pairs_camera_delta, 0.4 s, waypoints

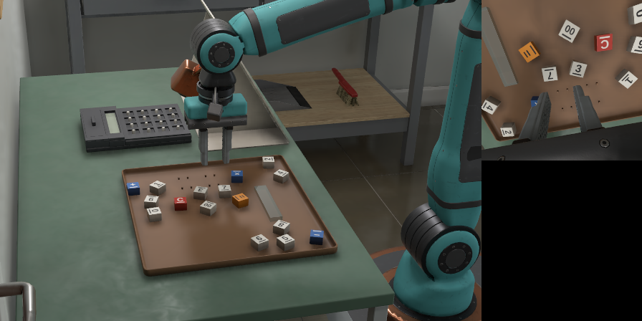R -49 -7 1541, -3 89 46, -97 9 -22, 31. Base. Camera 791, 2 -89 -46

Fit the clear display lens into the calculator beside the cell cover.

position x=+86 y=+36 z=-27 rotation rx=-0.3 ry=+0.1 rz=-0.3
